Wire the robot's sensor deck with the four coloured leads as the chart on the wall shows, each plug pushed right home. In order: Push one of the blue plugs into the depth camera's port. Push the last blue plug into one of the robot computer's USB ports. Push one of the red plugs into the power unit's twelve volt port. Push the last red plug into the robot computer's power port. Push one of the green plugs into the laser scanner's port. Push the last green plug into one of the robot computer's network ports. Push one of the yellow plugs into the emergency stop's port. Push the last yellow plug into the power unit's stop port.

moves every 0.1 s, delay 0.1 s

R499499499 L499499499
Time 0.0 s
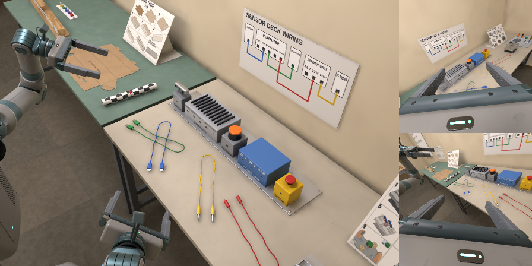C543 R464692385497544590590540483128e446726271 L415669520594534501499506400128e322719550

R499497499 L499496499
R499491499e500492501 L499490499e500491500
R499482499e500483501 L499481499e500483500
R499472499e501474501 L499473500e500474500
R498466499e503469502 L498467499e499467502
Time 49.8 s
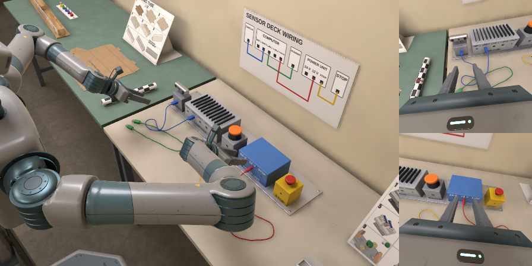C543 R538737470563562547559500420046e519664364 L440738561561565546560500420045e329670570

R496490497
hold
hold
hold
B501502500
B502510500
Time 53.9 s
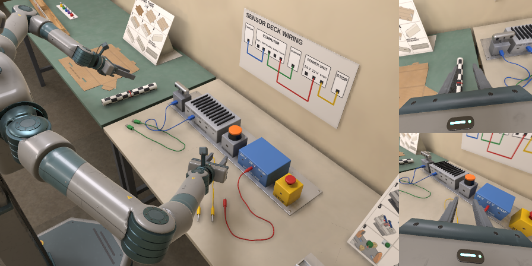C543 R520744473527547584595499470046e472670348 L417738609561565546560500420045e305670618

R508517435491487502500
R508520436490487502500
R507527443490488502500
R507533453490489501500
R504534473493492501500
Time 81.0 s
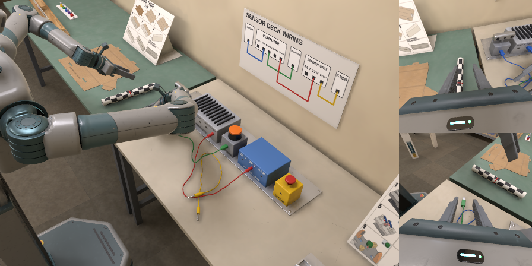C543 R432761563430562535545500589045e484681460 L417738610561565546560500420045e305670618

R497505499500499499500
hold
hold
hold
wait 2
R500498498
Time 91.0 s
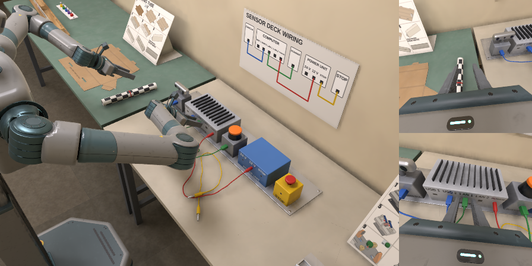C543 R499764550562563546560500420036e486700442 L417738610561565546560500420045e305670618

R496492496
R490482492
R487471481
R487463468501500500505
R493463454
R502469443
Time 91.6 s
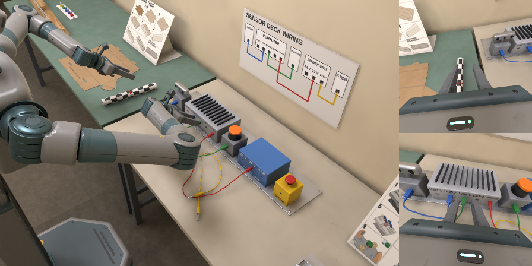C543 R495756545562563546560500420038e488697438 L417738610561565546560500420045e305670618

R511476437
R517481434
R519484433499500500504
R519486433
R519486433
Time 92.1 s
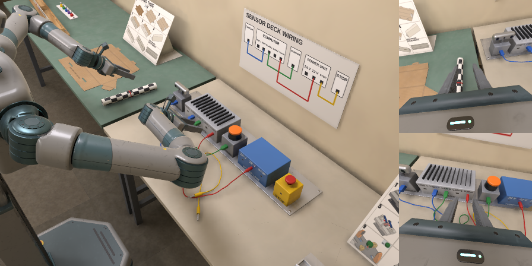C543 R499746521562563547560501420045e492690413 L417738610561565546560500420045e305670618

R519486433500501500500
R519486433
R519486435e483477428
R517488442e481479436
R513490453e483480449
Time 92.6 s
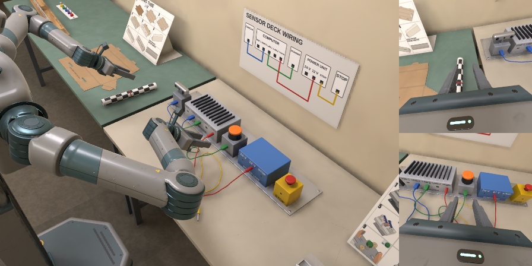C543 R507740493562563546559500420045e489682382 L417738610561565546560500420045e305670618

R509493468e487488466
R504496483
hold
R500499498
hold
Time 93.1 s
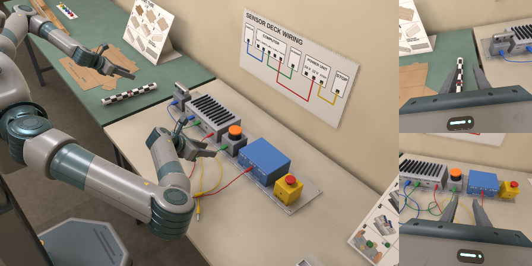C543 R511738480562563546559500420045e484677367 L417738609561565546560500420045e305670618

hold
hold
B500496500
B500488500
B500479500
B500470500
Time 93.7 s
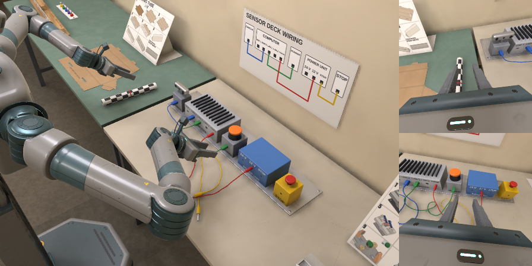C543 R512738479563563546559500419045e485677366 L418738609561565546560500420045e306670617

B500462499
B500455499
B500449500
B501443500
B501438499
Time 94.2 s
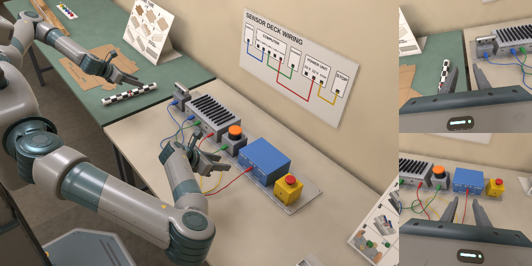C543 R525738461563563546559500419045e497677348 L431738591561565546560500420045e319670600

B501434499
B500431500
B500429500
B501428499
B501429499
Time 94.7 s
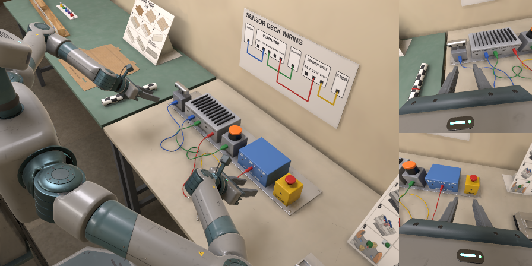C543 R546738433563563546559500419045e518677320 L452738562561565546560500420045e340670571

B501430499
B500433499
B500437499
B500442500
B501447500
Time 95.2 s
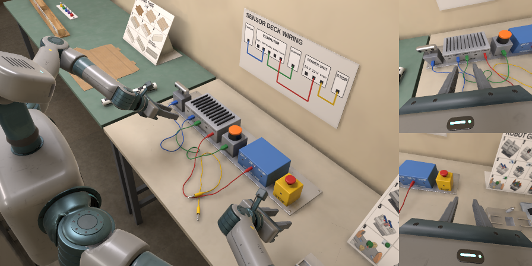C543 R568738402563563546559500419045e539677290 L475738532561565545559501419045e363670542

B501453500
B500461499
B500469499
B500477500
B500485500
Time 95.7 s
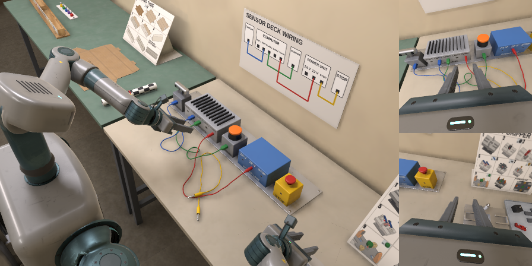C543 R583738382563563546559501419045e555677269 L490738512561565545559501419045e378670521

hold
hold
hold
hold
hold
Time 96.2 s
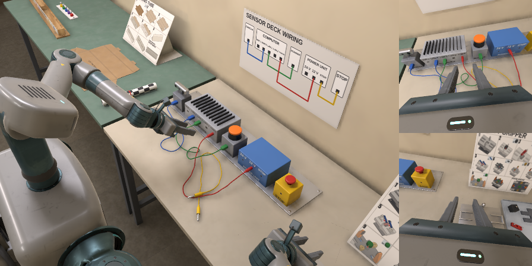C543 R584738380563563546559500419045e556677268 L491738511561565545559500419045e379670520

hold
L500499497501505499500
L501499496502510497500
L501499495502513496500
L502498495502515495500
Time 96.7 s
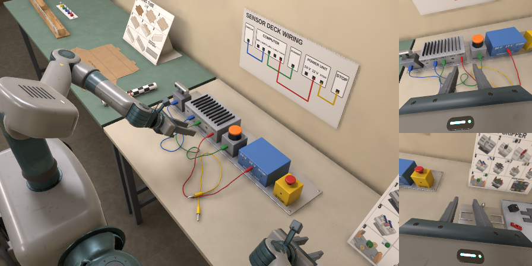C543 R584738380563563546559500419045e555677268 L491738510564564543556501417045e377670520

L503498493502516495500
L503499492503517495500
L504499489503519494500
L503500487502521493500
L504501484501523493500
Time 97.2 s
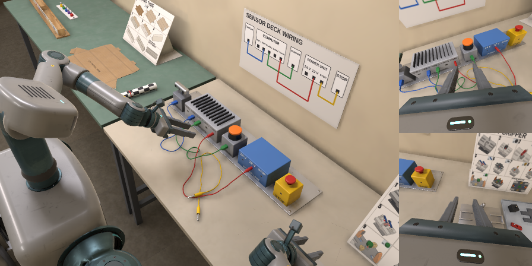C543 R584738380563563546559500419045e555677268 L493738507576558529535501406045e368670518

L503501483501523493500
L504501481501524494500
L504502479501524494500
L504502478500524495500
L503503476499524495500
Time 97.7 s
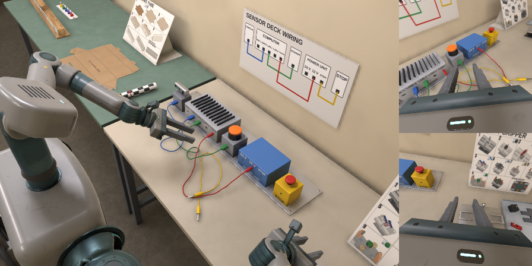C543 R584738380563563545559500419045e555677268 L495739500587550503503501400045e361671516

L503503475499524496500
L503504473499524497500
L503504473499525498500
L503505472500525499500
L502506471500525500500
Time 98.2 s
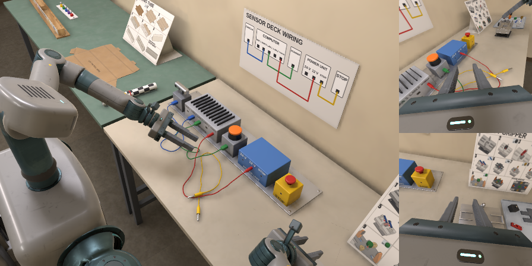C543 R584738380563563545559500419045e555677268 L497741489584545469465500406045e369667519

L502507470500524500500
L502507470500524501500
L501508469501524502500
Re501499501 L501507469502525502500e543497503
L501508469503524503500e545498502
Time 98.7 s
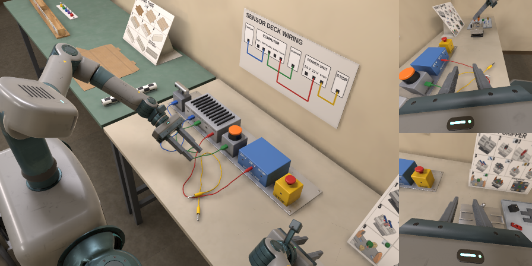C543 R584738380563563545559500419045e555677268 L498744478570545444438500422045e381665521

Re500501501 L501508468503524503500e545501500
L501509468504524503500e544503499
Re500500501 L501509468505524503500e547503498
L501511468505524503500e549502495
L502510468506524503500e553496493
